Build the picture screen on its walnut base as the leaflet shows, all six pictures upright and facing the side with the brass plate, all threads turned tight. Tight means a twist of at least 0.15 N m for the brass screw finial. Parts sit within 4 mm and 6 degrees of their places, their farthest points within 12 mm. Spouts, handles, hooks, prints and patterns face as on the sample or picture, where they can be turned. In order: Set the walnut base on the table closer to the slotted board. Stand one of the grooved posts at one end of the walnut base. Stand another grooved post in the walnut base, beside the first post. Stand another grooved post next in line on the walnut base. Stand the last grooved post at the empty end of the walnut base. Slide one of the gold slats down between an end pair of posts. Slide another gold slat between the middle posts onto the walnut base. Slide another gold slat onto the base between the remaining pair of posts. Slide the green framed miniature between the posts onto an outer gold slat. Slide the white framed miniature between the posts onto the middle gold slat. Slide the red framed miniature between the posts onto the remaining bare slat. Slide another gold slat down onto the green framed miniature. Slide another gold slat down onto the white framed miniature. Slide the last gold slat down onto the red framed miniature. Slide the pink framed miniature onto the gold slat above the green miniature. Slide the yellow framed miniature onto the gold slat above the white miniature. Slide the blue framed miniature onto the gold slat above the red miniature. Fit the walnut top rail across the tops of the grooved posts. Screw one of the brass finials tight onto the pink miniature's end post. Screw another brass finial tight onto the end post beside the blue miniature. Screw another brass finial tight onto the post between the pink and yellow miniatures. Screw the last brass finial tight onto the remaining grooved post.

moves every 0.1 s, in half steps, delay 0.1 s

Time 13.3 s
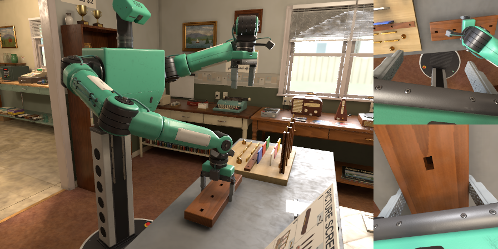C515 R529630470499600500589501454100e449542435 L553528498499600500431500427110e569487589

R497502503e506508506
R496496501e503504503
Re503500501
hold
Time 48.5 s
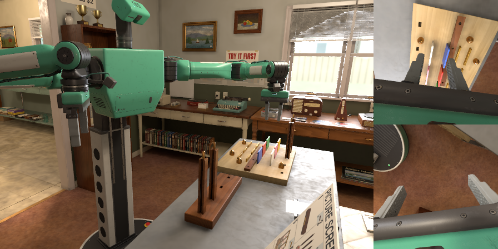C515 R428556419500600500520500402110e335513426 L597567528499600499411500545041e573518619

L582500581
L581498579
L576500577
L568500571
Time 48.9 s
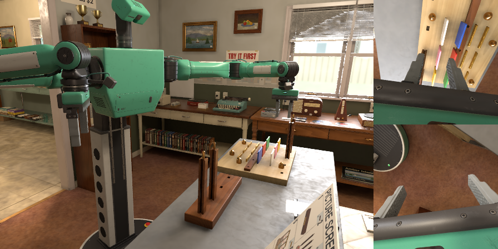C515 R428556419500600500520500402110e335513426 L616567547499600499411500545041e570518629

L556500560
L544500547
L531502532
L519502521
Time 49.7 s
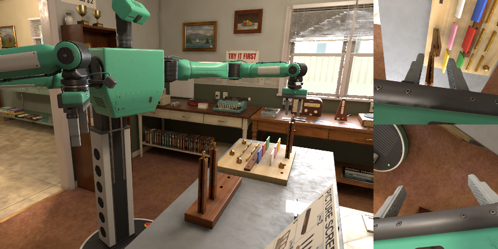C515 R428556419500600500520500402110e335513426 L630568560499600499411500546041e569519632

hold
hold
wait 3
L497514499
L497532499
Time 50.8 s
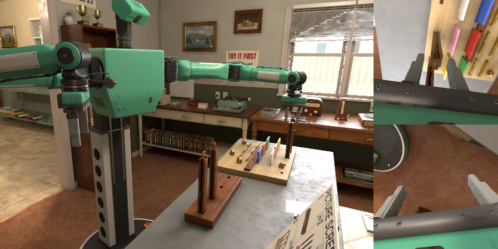C515 R428556419500600500520500402110e335513426 L630580560499600499411500546041e570521631

L496550501
L498540501
L498528501
L498518501
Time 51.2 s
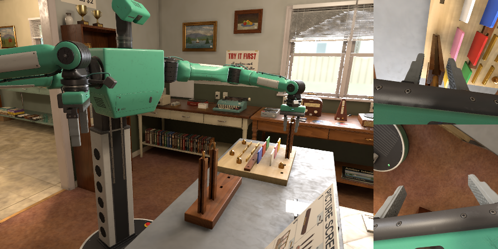C515 R428556419500600500520500402110e335513426 L630590560499600499411500546041e569524631

L499508503
hold
hold
L498498501500500500460
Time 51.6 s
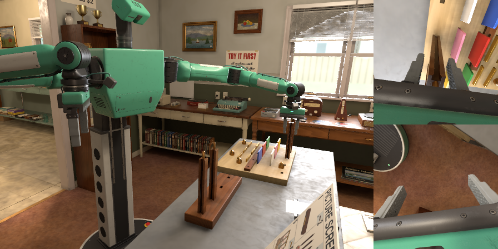C515 R428556419500600500520500402110e335513426 L630592560499600499411500546041e569526631

hold
hold
hold
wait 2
L498476501
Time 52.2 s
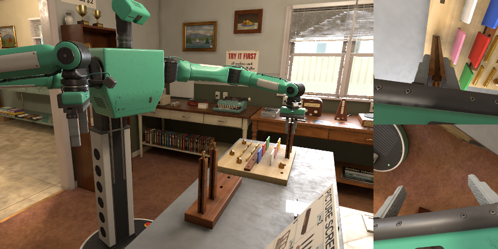C515 R428556419500600500520500402110e335513426 L630592560499600499411500546021e570526630

L498454501
L492438496
L482436489
L461430470e501474497
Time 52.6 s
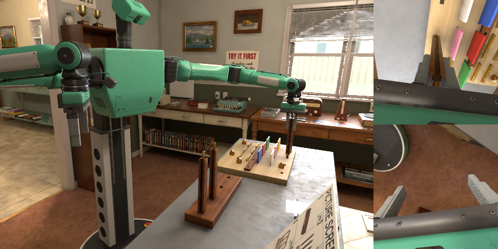C515 R428556419500600500520500402110e335513426 L630585559499600499411500546021e569523631

L443432453
L429438440500498500500
L421450437
L418466431
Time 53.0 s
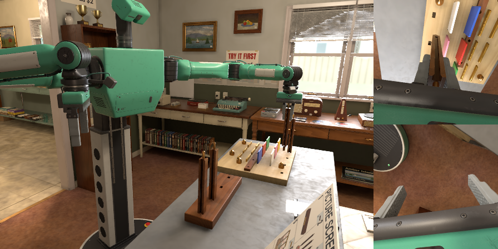C515 R428556419500600500520500402110e335513426 L619571550500600499411500545021e570519630

L415484430e509496468
L412496427e510496459
L410500427e510500453
L410504427e510504451
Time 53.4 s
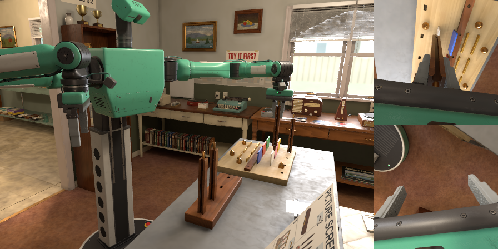C515 R428556419500600500520500402110e335513426 L601567536500600499411500545021e571518624

L413508429e509508443
L413512431e509504441
L413514429
L413514429
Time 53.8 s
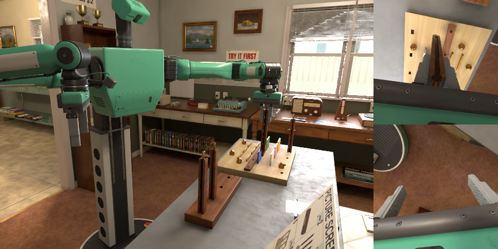C515 R428556419500600500520500402110e335513426 L583569520500600500411500545021e573518613

L413514429
L413516429
L411516429e495510418
Re503498497 L411514429e493508416
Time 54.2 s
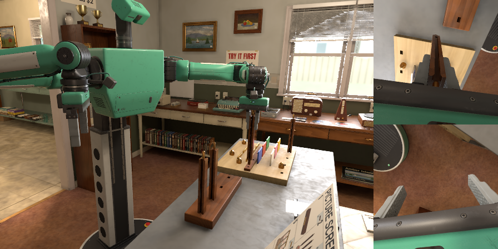C515 R428556419500600500520500402110e335512426 L562573503500600500411500545021e574521593

L413514431e488508416
L416516434e483512413
L423512436e479510414
L433510448e479510427
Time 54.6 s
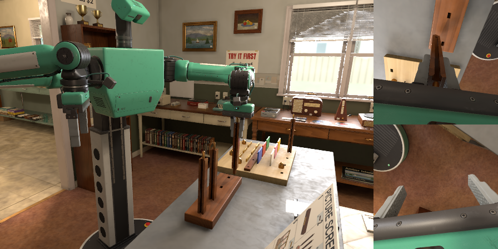C515 R427556419500600500520500402110e335512426 L546576490500600500411500545021e571522580

L448508460e482506443
L462502472
L476502484
L489500493
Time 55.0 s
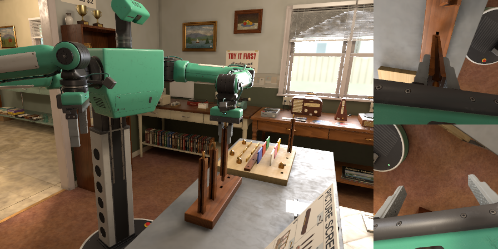C515 R427556419500600500520500402110e335513426 L534578479500600500411500545021e567524566

hold
hold
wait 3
L502498506
hold
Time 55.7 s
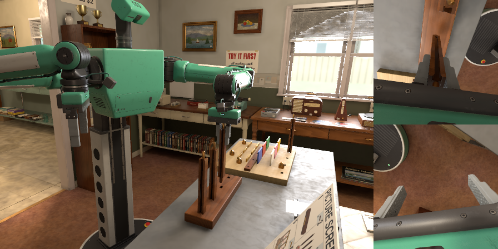C515 R427556419500600500520500402110e335513426 L533578479500600500411500545021e567524566

hold
hold
L500510508
L502522514
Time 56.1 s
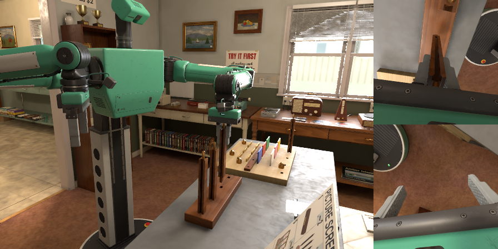C515 R427556419500600500520500402110e335513426 L534579479500600500411500545021e567524567

L502526514
L501520510
L500516506
L499516504
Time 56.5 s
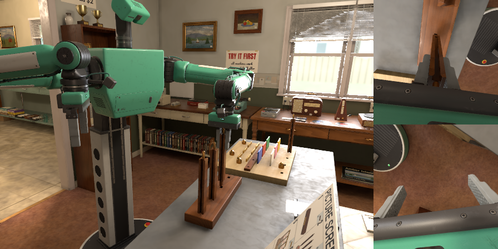C515 R427556419500600500520500402110e335513426 L534584481500600500411500545021e568527568

L501520502
L501524502501500502500
L501532504
L501538504
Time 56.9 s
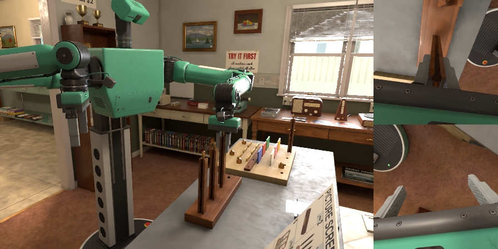C515 R427556419500600500520500402110e335513426 L534587481500600500411500545021e568529568

L501540504
L501538504
L499528504
hold
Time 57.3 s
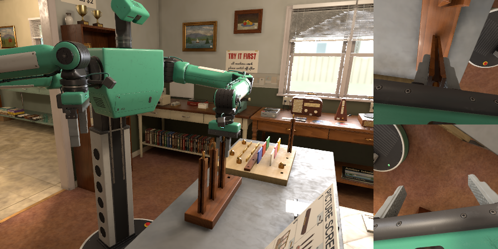C515 R427556419500600500520500402110e335513426 L534591481499600500411499545021e567531568

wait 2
L499514504
L499506504
L499502504
L499498504501500502520e499494496
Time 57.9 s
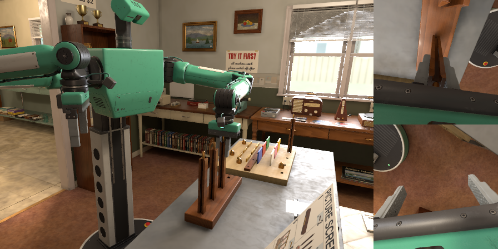C515 R427556419500600500520500402110e335513426 L534591481499600500411499545021e567531568

hold
L499496504
hold
L501494504
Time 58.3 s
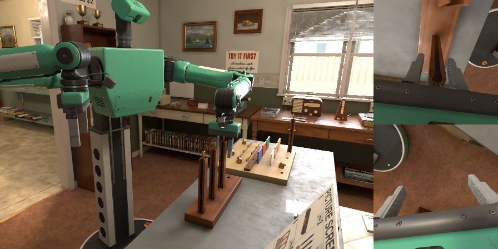C515 R427556419500600500520500402110e335513426 L534591481499600500411499545041e567530568

L501478502
L501458502
L501432502
L501416504
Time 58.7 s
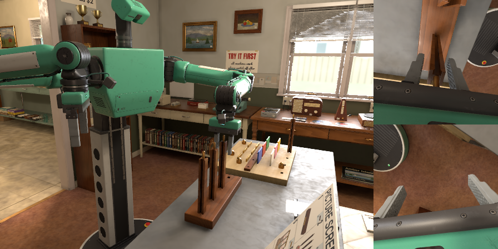C515 R427556419500600500520500402110e335513426 L534587481498600500411499545041e568529568

L502416506
L505426509e502462499
L516448518e507466515
L529466531e511480528
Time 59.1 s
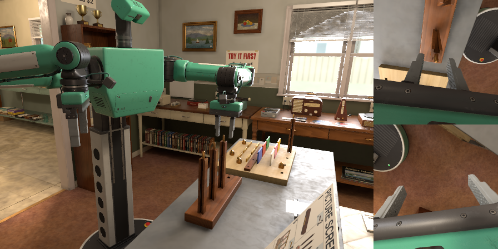C515 R427556419500600500520500402110e335513426 L535569482499600500411499545041e569519570

L545484544
L557494555
L570500568
L574500575
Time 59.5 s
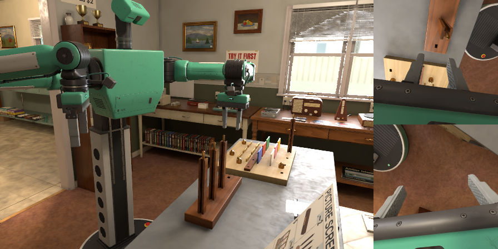C515 R427556419500600500520500402110e335514426 L545566491498600500411499545041e572519583

L579500578e511496582
L579500580
L579500578
L579500578499500498500
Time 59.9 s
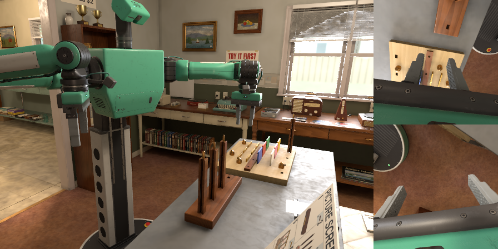C515 R427556419500600500520500402110e335513426 L560566505498600500411499545041e574518597

L579500578
L579500578
L579500578e492492568
L579498578
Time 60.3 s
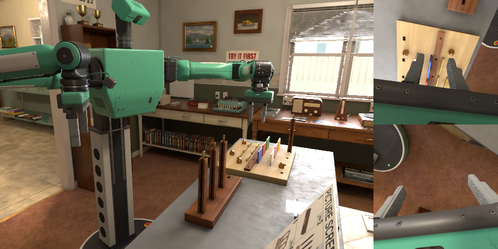C515 R428556419500600500520500402110e335513426 L577567521499600499411499545041e573519614

L579498578
L577500579
L577500579
L576500577
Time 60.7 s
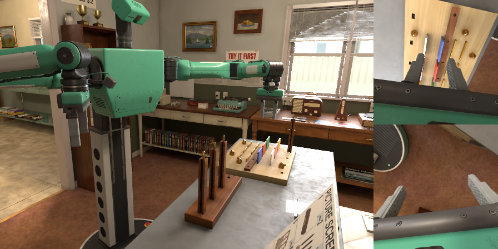C515 R428556419500600500520500402110e335513426 L594567537499600499411499545041e571518628

L578500576
L578498576e491492530
L579498578501502497500
L577498579
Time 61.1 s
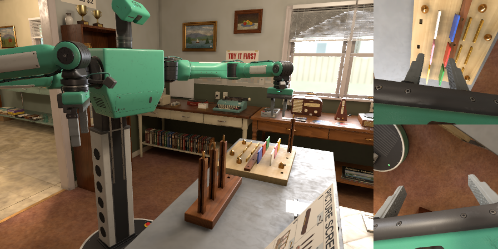C515 R428556419500600500520500402110e335513426 L613567555499600499411499545041e567518637

L574502577
L576500577
L570498570
L561498563
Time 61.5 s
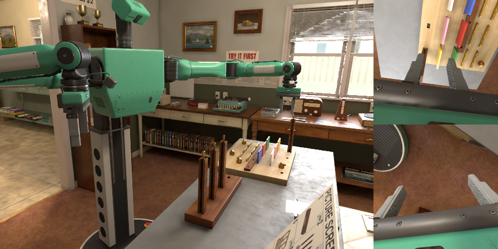C515 R428556419500600500520500402110e335513426 L628567569499600499411499546041e567518640

L549500550
L540500540
L528502529e504492492
L517502520e502492493
